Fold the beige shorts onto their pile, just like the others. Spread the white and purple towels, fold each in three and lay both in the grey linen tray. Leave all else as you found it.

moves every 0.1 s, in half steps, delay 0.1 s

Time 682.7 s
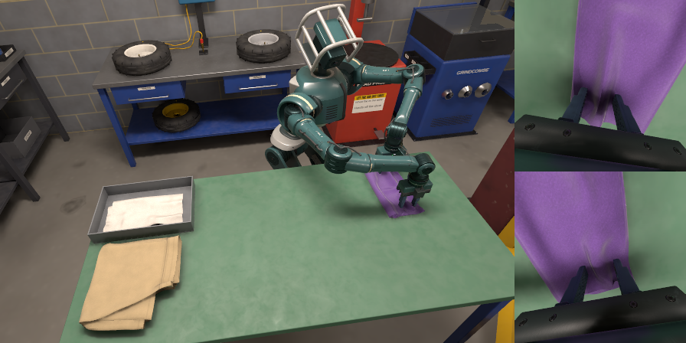C543 R633749461500600499599500514042e558687465 L627749511500600499401500486043e659670574

hold
R499512497500500500494 L500510500502500501494
hold
R499514497 L500512500
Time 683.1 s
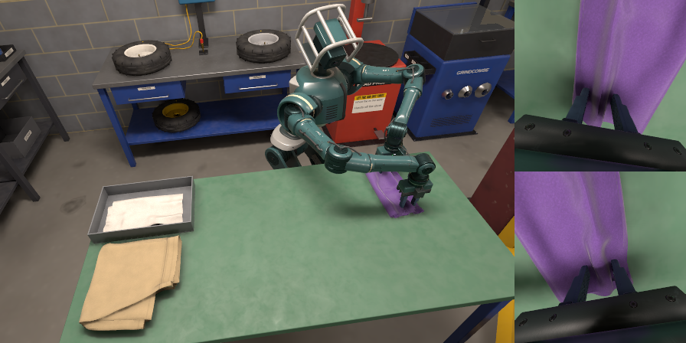C543 R633749461500600499599500514037e558688465 L627750511500600499401500486038e659670574

hold
R498514499502500501495 L502510501500500500494
hold
hold
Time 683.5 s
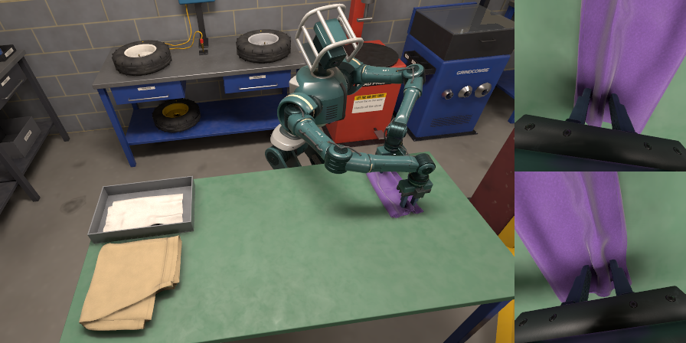C543 R633749461500600499599500514032e558688465 L627749511500600499401500486032e659670574

R499514497500500500500 L502512501
R499514497500500500494 L500512500502500501495
hold
hold
L502510501
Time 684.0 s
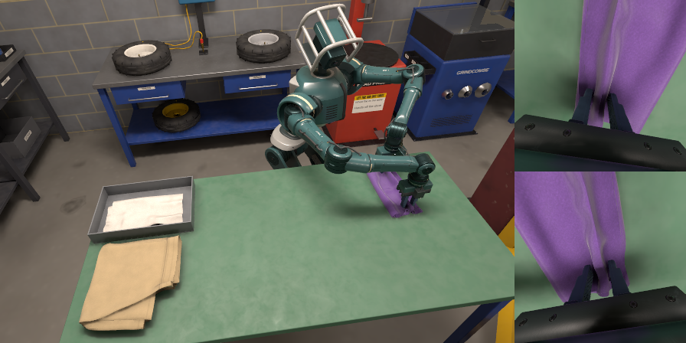C543 R633749461500600499599500514027e558688465 L627750511500600499401500486027e659670574

R498514499502500501494 L502510501500500500494
hold
L500512500
hold
R498514499500500500494 L500512500502500501494
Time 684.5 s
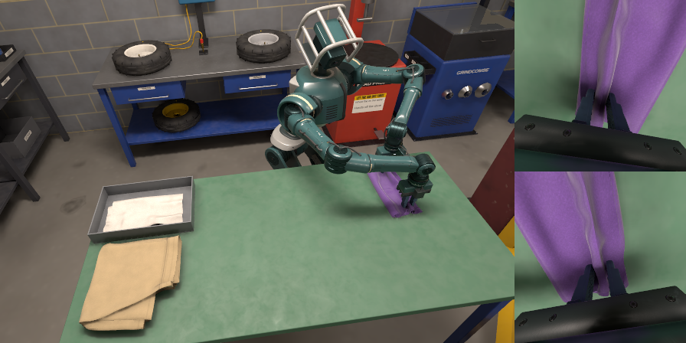C543 R633749461500600500599500515022e558688465 L627750511501600499401500486022e659670574

hold
L502510501
hold
R501514498501500503493 L500512500500500500494
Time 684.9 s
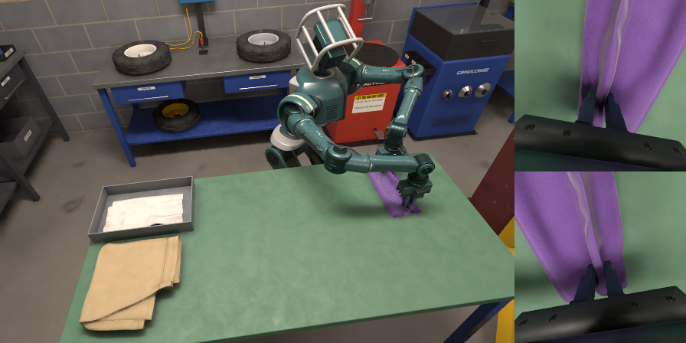C543 R633749461501600499599499515017e558688465 L627749511500600499401500486017e659670574

hold
R498514499
R498514499500500500500
R498514499500500500495 L500510500501500503493
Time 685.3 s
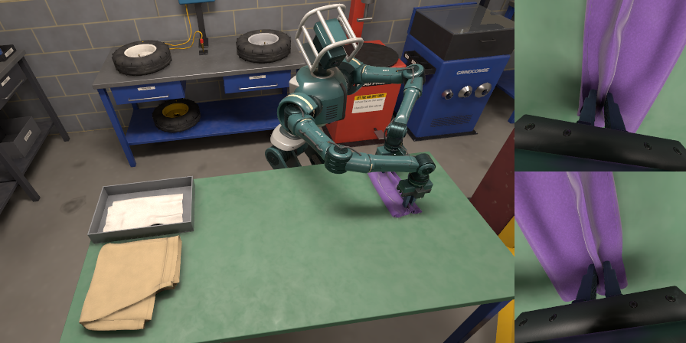C543 R633749461500600499599500515013e558688465 L627750511501600499401501486014e659670574

hold
L502512501
hold
R498512499501500503494 L502510501500500500494
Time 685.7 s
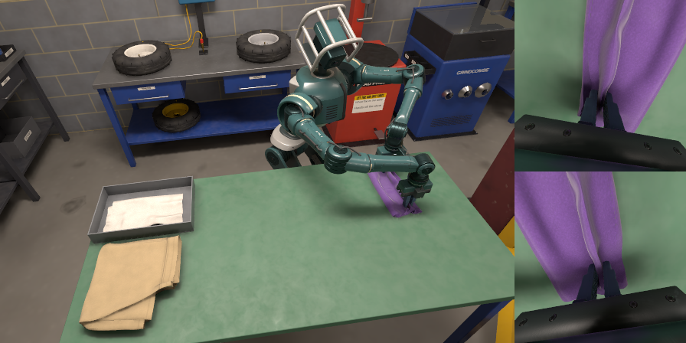C543 R633749461501600499599499515011e558688465 L627749511500600499401500486012e659670575

R498514499
R498514499502500501495 L500512500502500501495
R498514499500500500495 L500512500502500501495
L500512500500500500495
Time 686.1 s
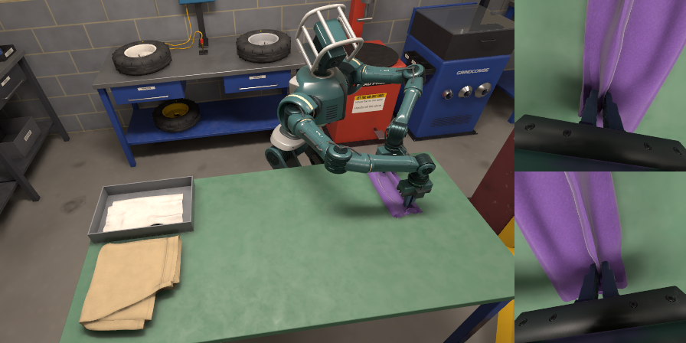C543 R633749461501600500599499514008e558688465 L627749511500600499401500486010e659670575

hold
R496514498501500503500
L502510501
hold
L500512500503500499500
hold
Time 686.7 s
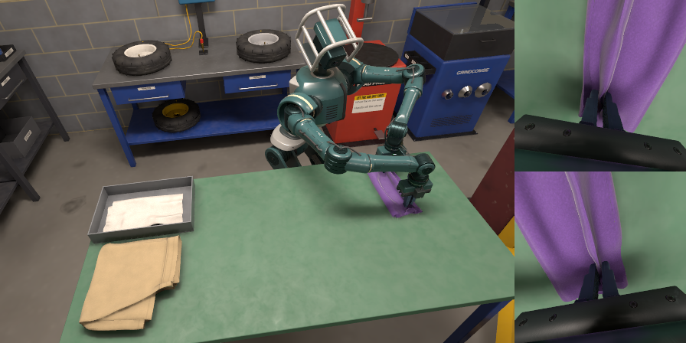C543 R633749461501600499599499514008e558688465 L627749511500600498401500486010e659670575

hold
hold
R496508498 L499504502
R495502497 L497498501
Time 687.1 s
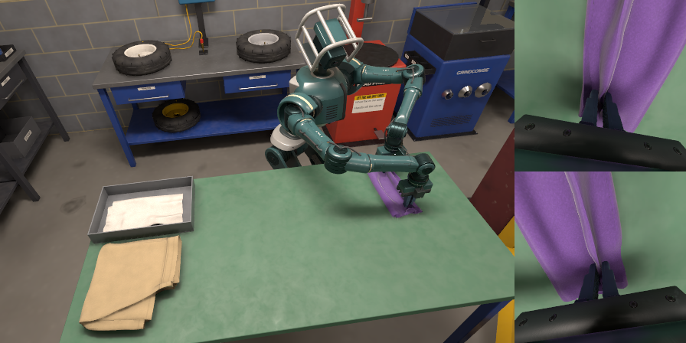C543 R633749461501600499599499514008e558688465 L627749511500600499401500486010e659670574

R495494497 L497492501
R495484497 L495486502
R495476497 L495478502
R495476497 L496476500
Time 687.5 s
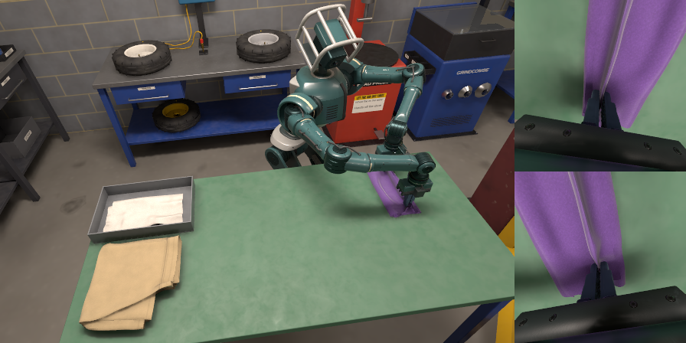C543 R632747461500600500599500514003e557687464 L626747511500600499401500486005e658669575

R495476497 L496476500502500501490
R494476499502500501500 L496476500
R496478500502500501490 L496476500
R496478498 L496478500
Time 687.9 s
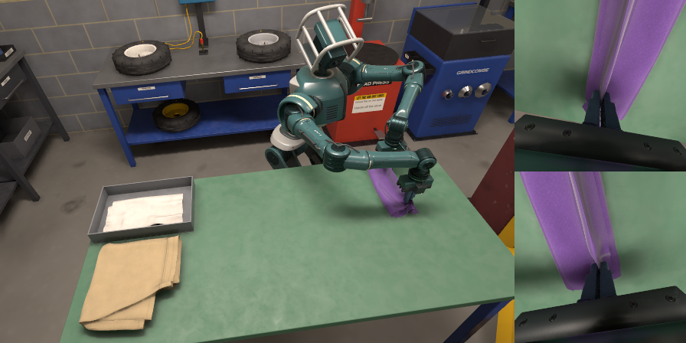C543 R631742461500600500599500514003e556684464 L625742511500600500401500486004e658666575

R496482498 L497482501
R496486498 L497486501
hold
R500498500 L500498500
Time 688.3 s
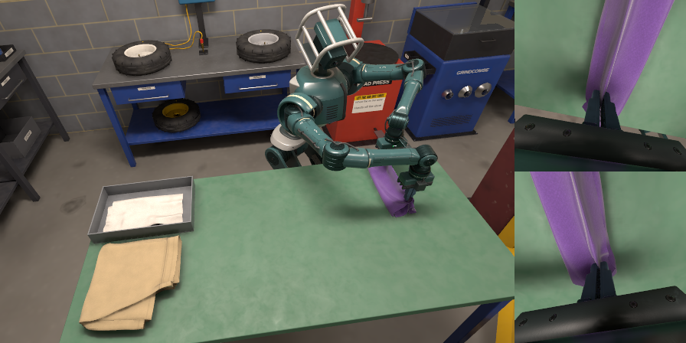C543 R630738460499600500599500514003e555683464 L625737511500600500401500486004e658664576

hold
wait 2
R498492499 L498494499
R498484499 L497486501
R496480498 L496480500
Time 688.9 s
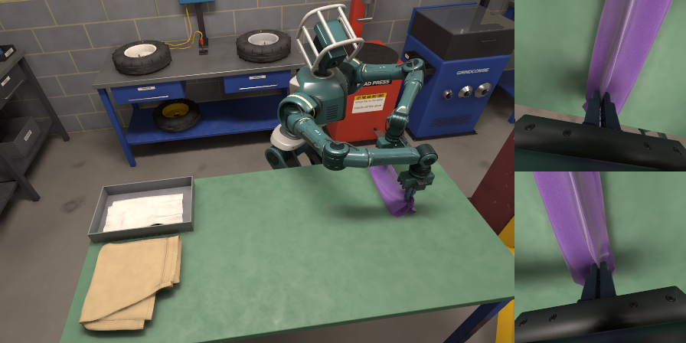C543 R630737460499600500599501514003e555682464 L624736511500600500401500486004e657664576

R496478500 L496478500
R496474500 L496476500
R496470500 L496474500
R494470499 L494472499
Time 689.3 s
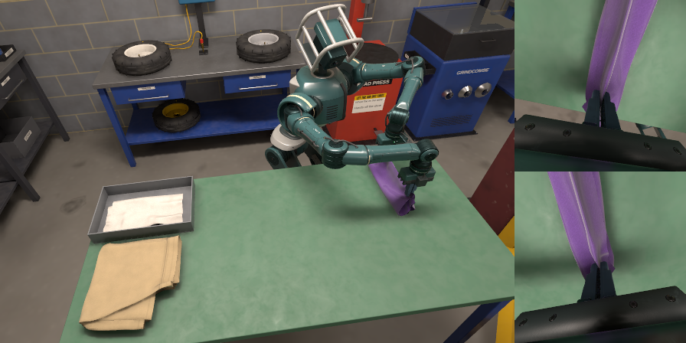C543 R629731460500600500599500514003e554680464 L623731511500600500401500486004e657662576

R494468499 L494470499
R494468499 L494470499
R496468500 L493468501
R496468500 L494468499
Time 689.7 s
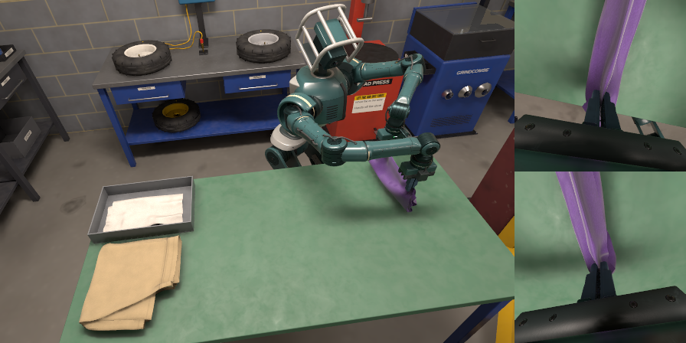C543 R628724460499600500599500514003e553677464 L622725510500600500401500486004e656659576

R494468499498502499500 L496470500
R494468499 L496472500
R496470500500500500500 L494472499
R496474500 L496474500
